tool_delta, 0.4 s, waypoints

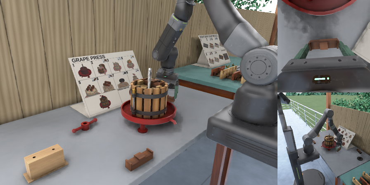R 154 378 1026, 0 100 0, -89 0 45, 97. Base. Camera 440, 1 34 94, 100 -2 0

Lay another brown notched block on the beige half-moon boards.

R548504364500500507490 B500500500
